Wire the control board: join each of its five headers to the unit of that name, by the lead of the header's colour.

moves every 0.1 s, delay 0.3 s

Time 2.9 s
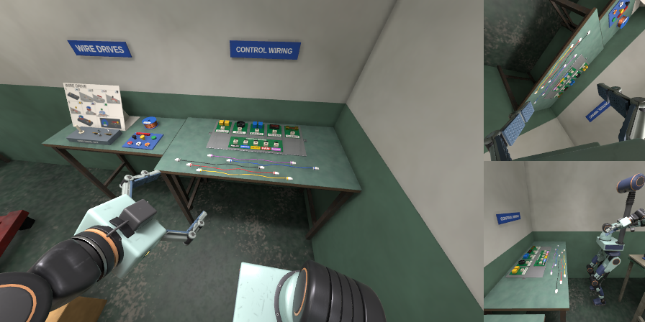C547 R462587303520557579425457550138e496568176

hold
B501502500
B505507500
B511513500
B516520501
B520525501
B523530501
B525533501
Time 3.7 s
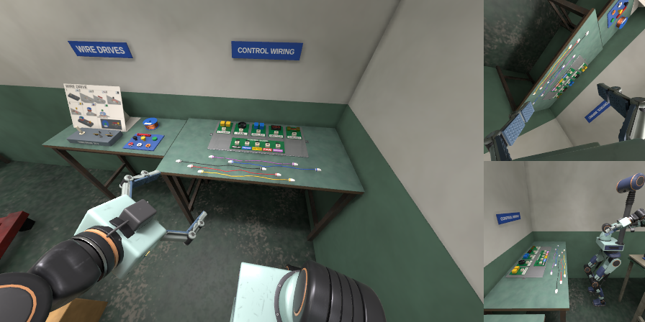C547 R462587303520557580425456550138e495568176

B526534501
B526534501
B525532501
B523529501
B520526500
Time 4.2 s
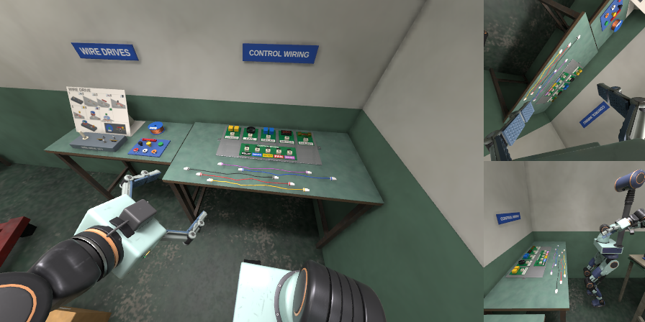C547 R462587303520557579425457550138e496568176

B516521500
B511515500
B506508501
hold
hold
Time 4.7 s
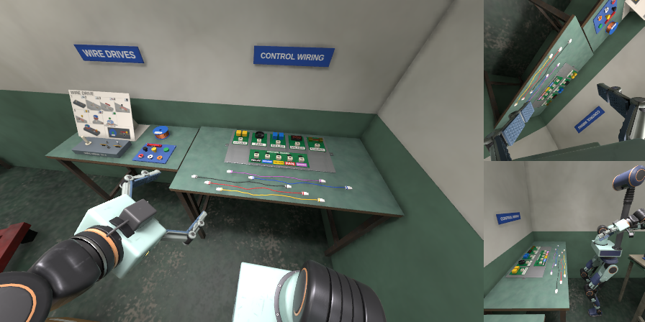C547 R463587303520557579425457550138e496568176

hold
hold
hold
R500501500
R500504500e500504500
R500509500e500510500
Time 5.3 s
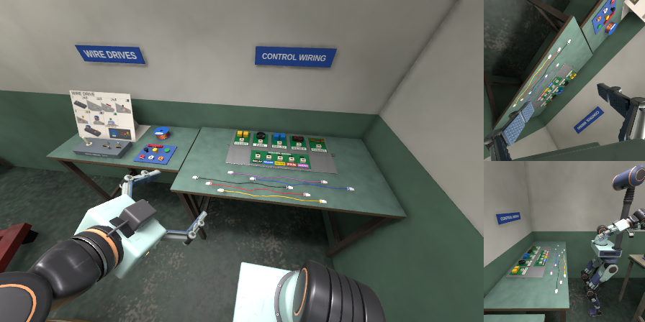C547 R462587303520557580425457550138e496568176

R500514500e500515500
R500519500e500519500
R500524500e500522500
R500527500e500524499
R500522500e500521500
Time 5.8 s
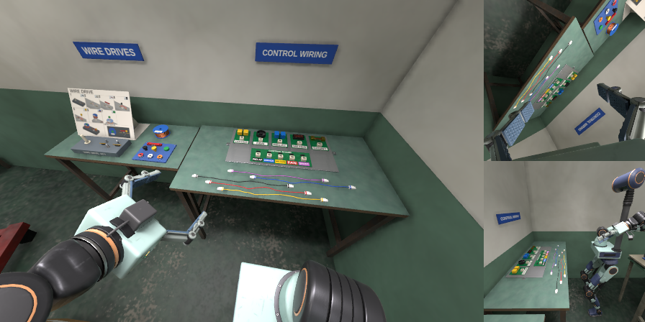C547 R462587303520557579425457550138e495568176

R500521500e500521500
R500521500e500521500
R500521500e500521500
R500521500e500521500
R500522500e500521500
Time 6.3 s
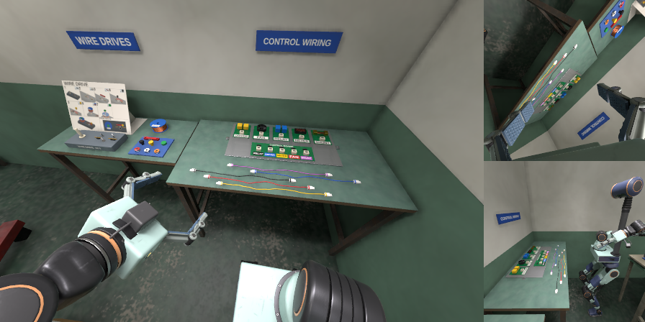C547 R463588303520557580425457550138e496569176

R500520500e500520500
R500520500e500520500
R499519500e500519500
R500520500e500520500
R500520500e500520500
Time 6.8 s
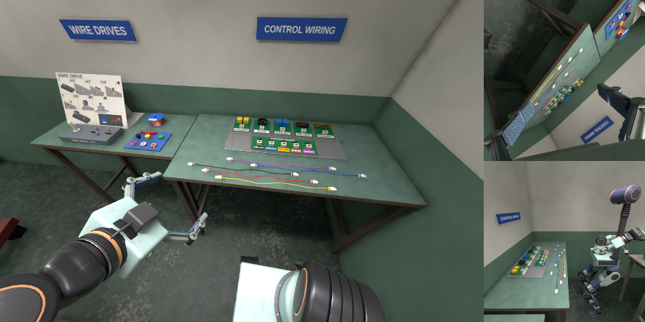C547 R463588303520557580425457550138e495569175

R500520500e500520500
R500520500e500520500
R500519500e500519500
R500519500e500519500
R500519500e500519500
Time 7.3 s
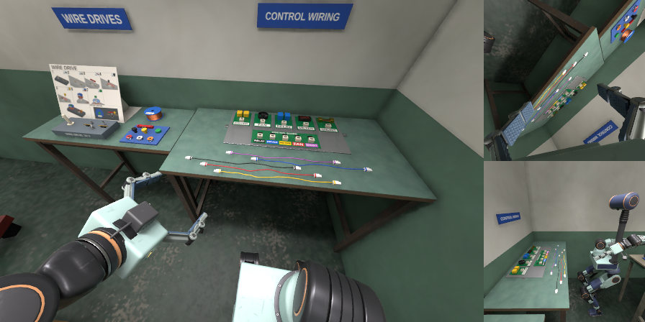C547 R462588303520557580425457550138e495568176

R500519500e500519500
R500518500e500518500
R500515499e500516501
R500510499e500513501
R500504500
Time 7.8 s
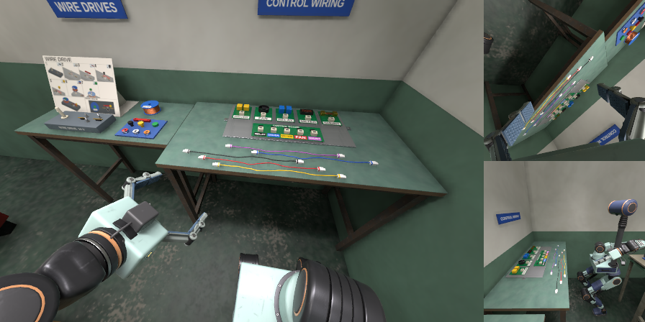C547 R463588303520557580425457550138e495569176

hold
hold
hold
hold
R496492498500498500497
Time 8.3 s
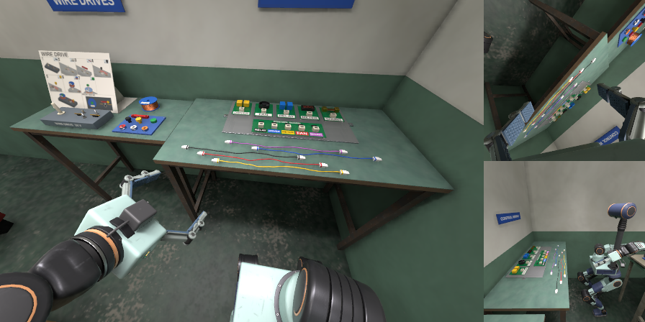C547 R462587303520557579425457550138e495569176

R492481495500497501489
R487469491500495501500
R482459488500492501486
R478449486501490502500e513475504
R476443485501490502486e512472507
R476439484501490502500e503480508
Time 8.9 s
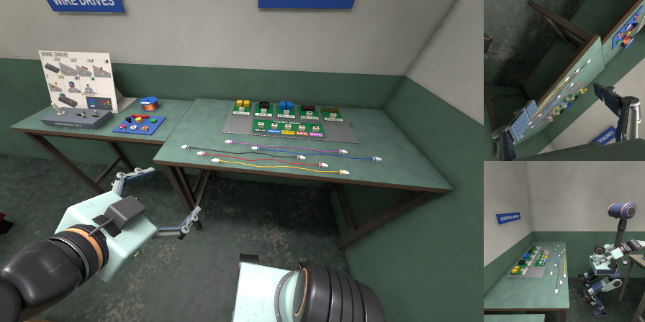C547 R458577300514558581422456545126e498563176

R477440485501489502485e497485509
R477440485502489502500e492487511
R479439485502489502483e488488513
R480438485501488502500e486486517
R483438487500488502482e490478521
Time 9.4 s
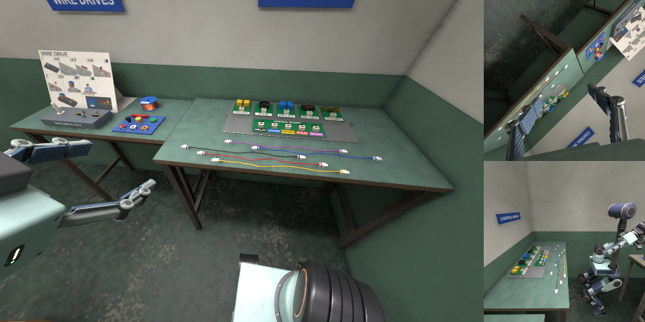C547 R446544292496557582417453529098e499551181

R487437489501488503500e494473523
R492435489501487504481e504467524
R500436490502488504500e514463524
R508435492502489505479e520463524
R517437494503491507500e523467521
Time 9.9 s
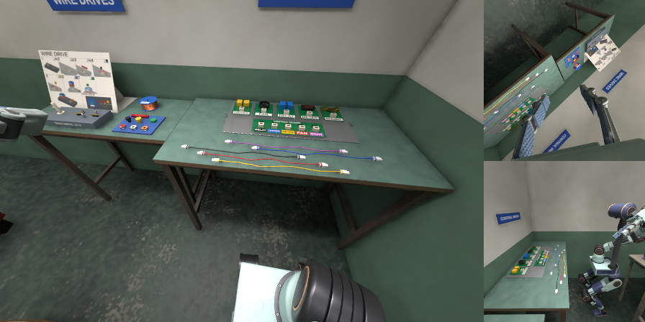C547 R437510284476555580415449510072e496538193

R527440497504493508477e526472517
R537446498504496508500e527478512
R545454501504498509487e527483507
R553465505503500508500e527490501
R559476510502501507500e526494496
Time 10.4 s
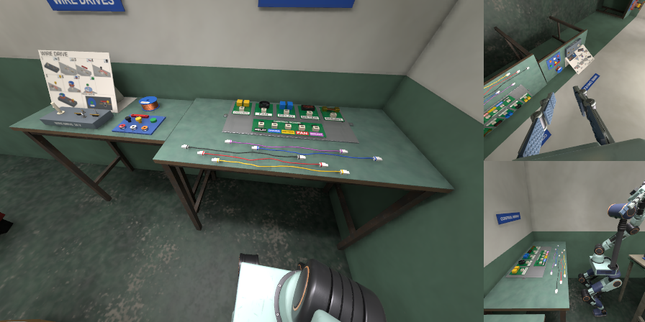C547 R446476280458547577420440493035e508521204

R561492516500502505500e525499491
R561507520498502503500e523502488
R559519524497501502500e521504487
R556526525496500501500e520505489
R553531527496499501500e520504491
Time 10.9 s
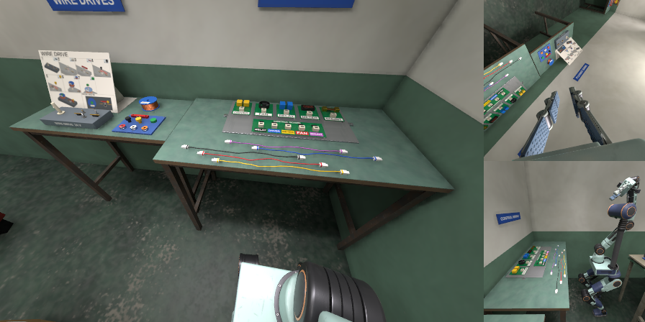C547 R477463286453540579428431492028e523518201

R551534529496499501500e519503493
R548536531497498502500
R545536532498498502500
R543537533499498502500
R541538534500498503500
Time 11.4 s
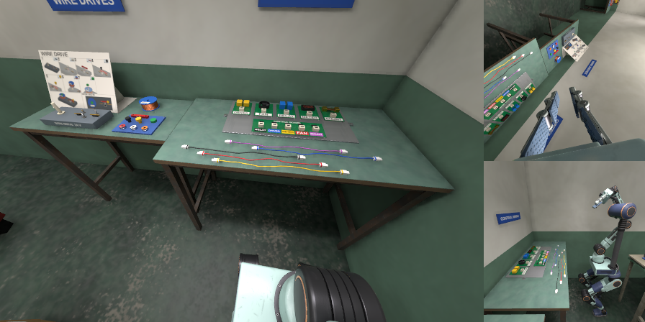C547 R506478300449543575431428495028e534520197

R541539534501499503500
R540541534501500503500e518497506
R541542532501501502500e518497506
R541542530502503502500e515497507
R542542527503505502500e513497506
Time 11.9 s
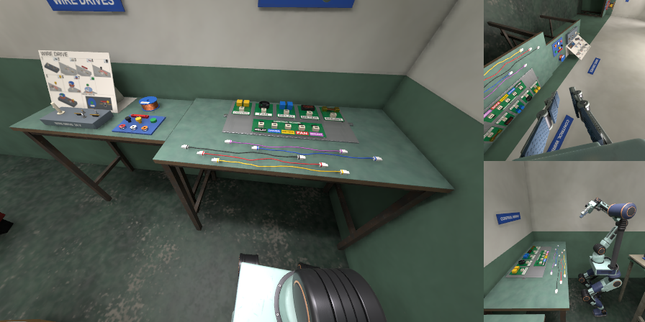C547 R530499319443539572436424491028e544518199

R544543525503506501500e512498506
R546543523503508501500e511498506
R546543522503510500500e511498507
R546544523502512499500
R545544524501514498500
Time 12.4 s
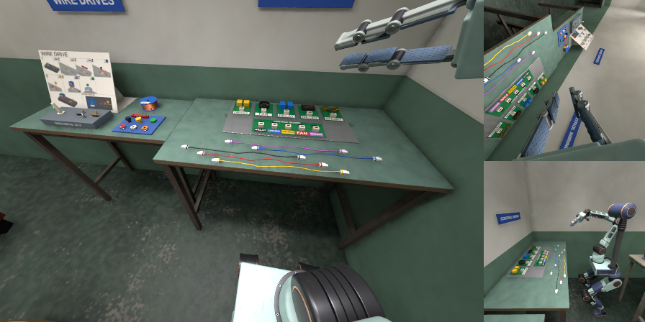C547 R553522334446533577439421491028e553517203

R544544527499516496500
R543543530497519495500
R543542533495522492500e499488522
R542541535494524489500
R541539537494526486500
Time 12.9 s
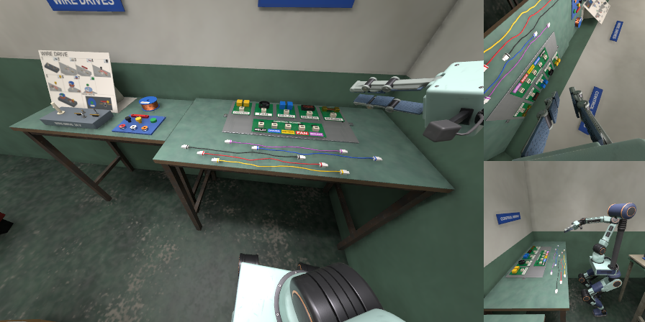C547 R577547347466533588436423504028e557513211

R540537538494527484500
R533531531495524484500
R524524524496520485500e529500528
R519519521497518486500e522499536
R512514519499515488500
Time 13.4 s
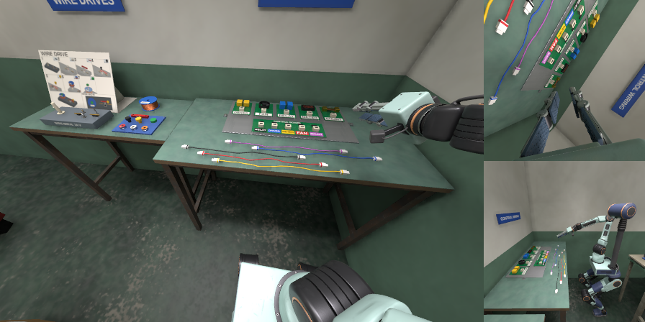C547 R599569366515544589431441541028e563508227

R507510514500511490500
R504508512501509491500
R503508511501509491500
R503508511501509491500e494497537
R502508511501509491500e509504536
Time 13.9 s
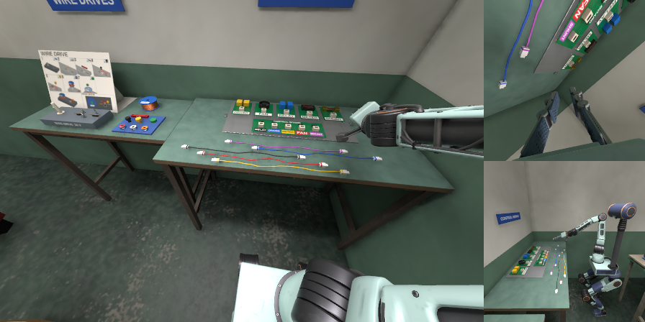C547 R606578375547540579433458561028e568506246

R498510510502510491500e526513538
R492511508503511490500e535521545
R490512507503512490500e536528552
R486512505504514492500e525530558
R481511501506517495500
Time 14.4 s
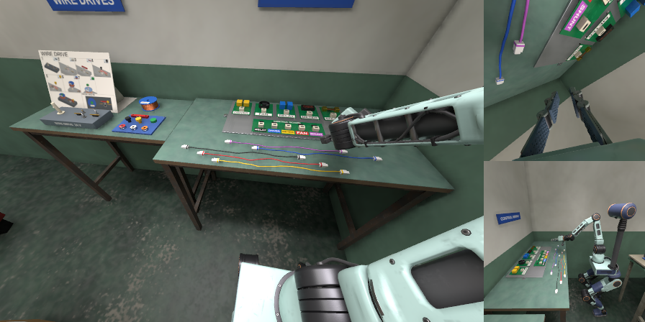C547 R607583381566528570439467572028e576510267

R478510496506519498500
R479510493503520502500e486519547
R483511491499520506500e485514535
R487511490495520509500
R493511490489519514500
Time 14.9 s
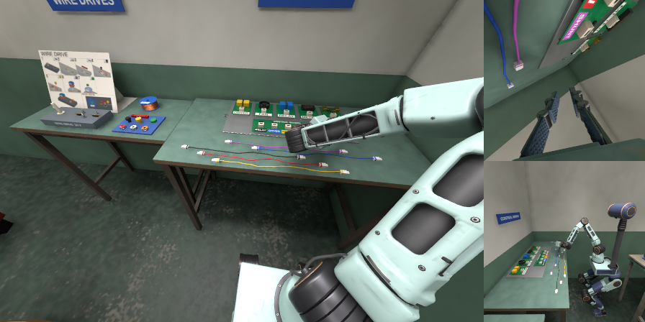C547 R598590381586517548459466585028e580524296

R495510492485517518500
R497508492483514521500
R498506492482511521500e502502500
R499504493486508518500e498498499
R498504495490505513500
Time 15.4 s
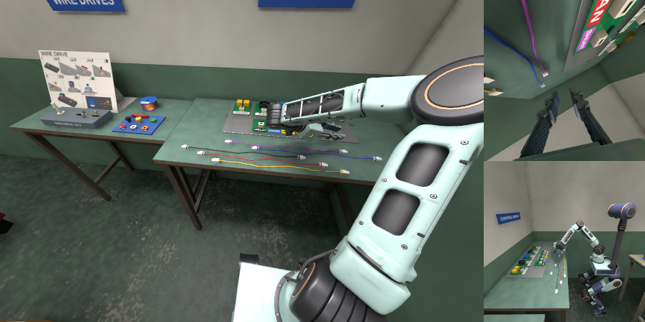C547 R592596376589544511498479598028e578530305

R499502497494503507500
R500501499
hold
hold
R506506500
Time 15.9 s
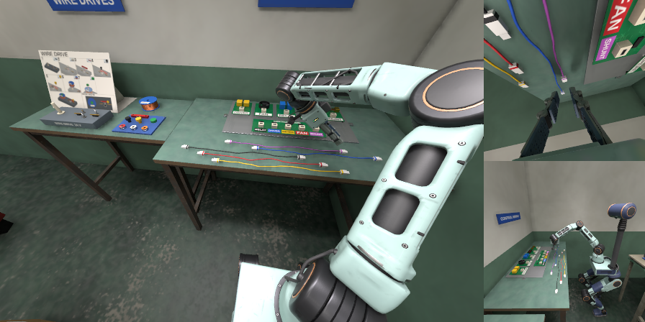C547 R591597373576565490512500599028e578530305

R511512500500500500495
R517518500
R518519501501501501500
R517519500
R513516500
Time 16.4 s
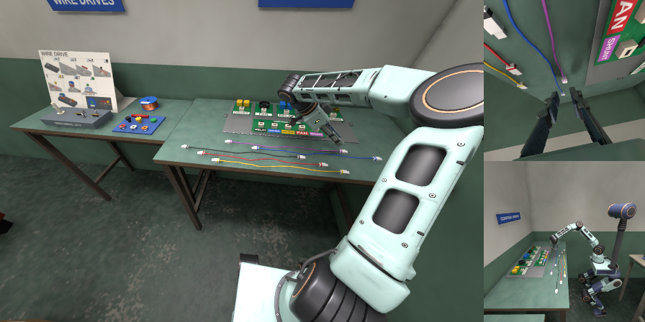C547 R595601373576565490513500599025e581532306

R509511500
R506508500
R504507500
R503507500
hold
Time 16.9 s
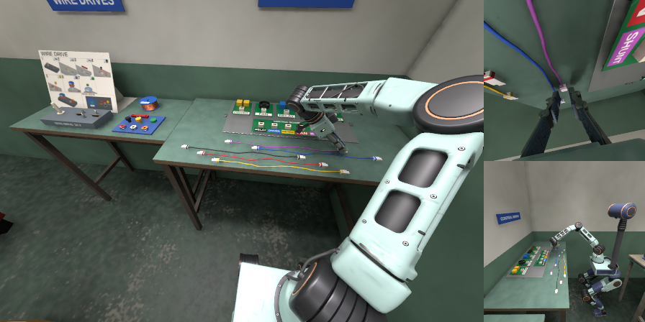C547 R602609373575565490514500599023e585535306

hold
R500500500500500500477
R500500500
hold
hold
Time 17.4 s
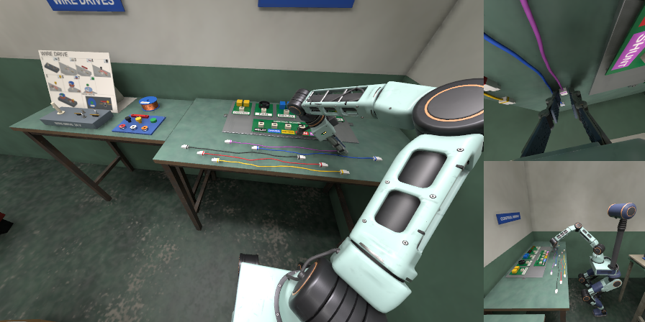C547 R603612373575565490514500599022e585536306

hold
hold
hold
hold
R497491500
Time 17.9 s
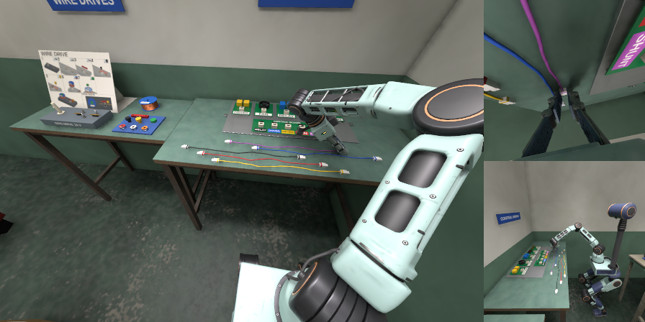C547 R603612373575565490514500599015e585536306

R494481501503500500500
R492475502513502500500
R492476503523505500500
R493479503529507502500
R494483504531508505500
R495485505531508509500
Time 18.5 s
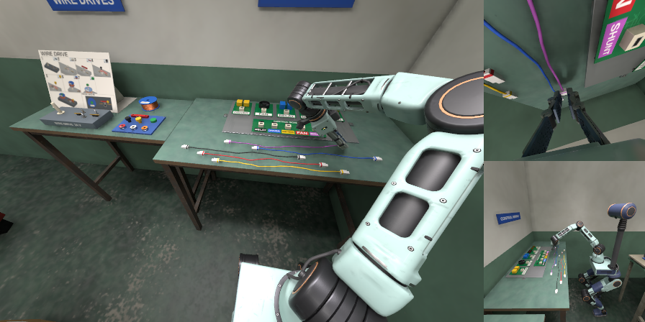C547 R600602374575566500517481597015e584529300

R494486507530508511500
R494487507530508513500
R494487508528509515500
R495487508526509518500
R494488509525509520500
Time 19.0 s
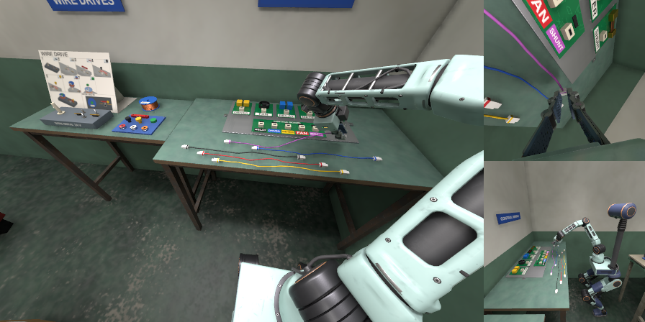C547 R597594377566569528537437568015e586520281

R494489510524510522500
R493491512522510523500
R492493513519510525500e522514484
R492495514517510526500e524518489
R492498515514511528500e524520493
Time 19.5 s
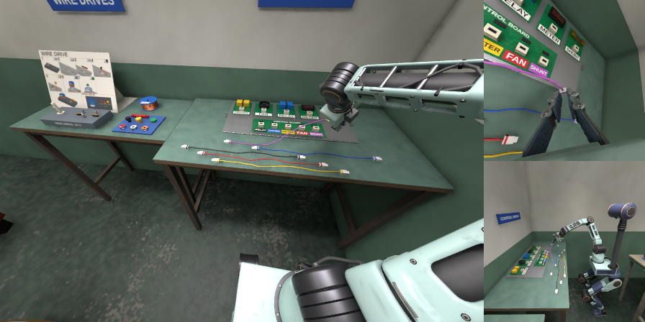C547 R594588383547572551572435526015e592520267

R491501516512511529500
R492504517509511530500
R492508520507511528500
R494517526504508521500e515523519
R496524529502504511500e511521526
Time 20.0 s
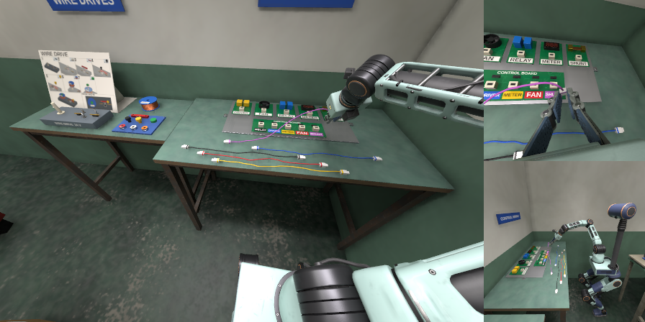C547 R589587391519575563598479496015e604531264

R499524524500501505500e505514523
R501517515500500501500e501507515
R501508507e501503506
Re500501501
R500500499
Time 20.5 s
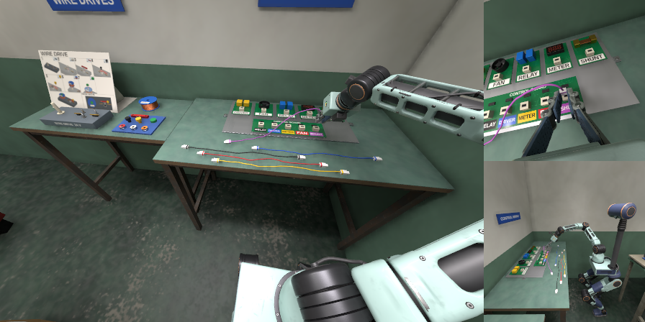C547 R587597403507576564599501488015e609540275

hold
hold
hold
R500505498501501500500
R500510497501502500500
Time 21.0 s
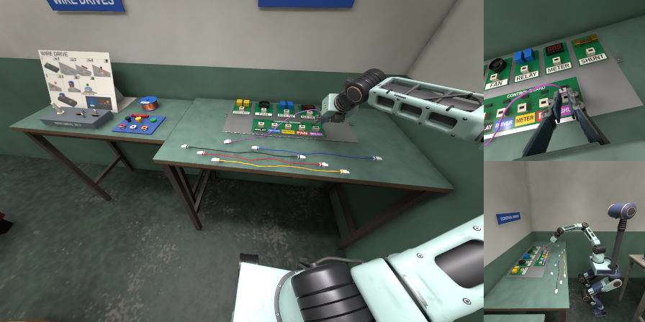C547 R587598404508576564599500487015e609540276

R499507497
hold
R500500500
hold
hold
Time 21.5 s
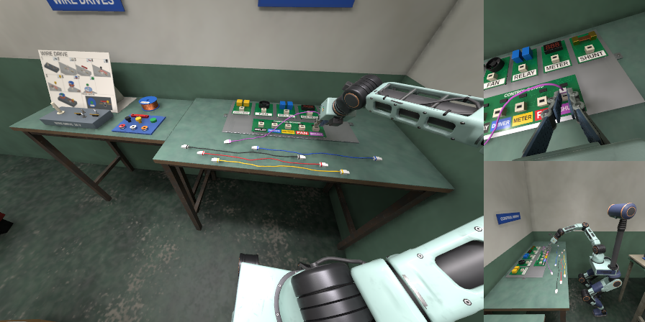C547 R587600403509576565599500486015e608539275

hold
R500501500499500500500
R500502500
R500503500499500500500
R500503500
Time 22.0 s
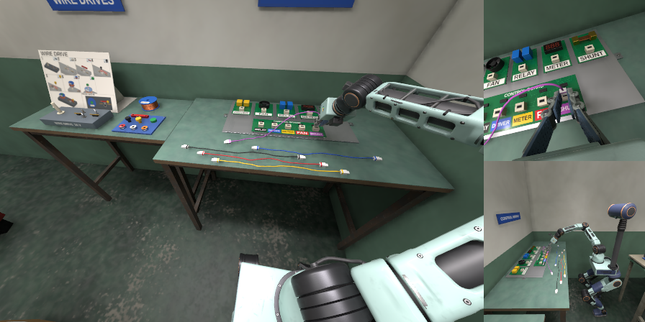C547 R587600403509576564599500486015e608539275

R500504500
R500504500
R500504499
R500505499499500500500
R500506499
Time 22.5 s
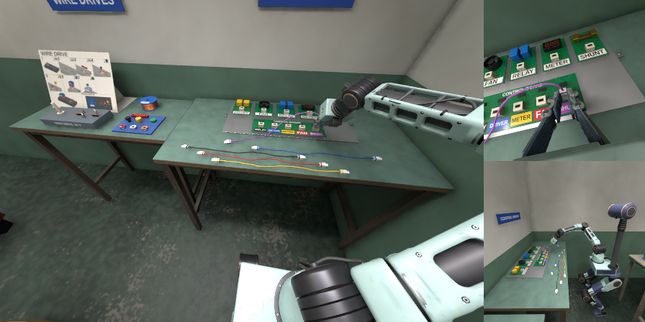C547 R587602403509576564599500486015e609540276

R500508499
R500510499
R500512498
R500513498497500501500
R500513498
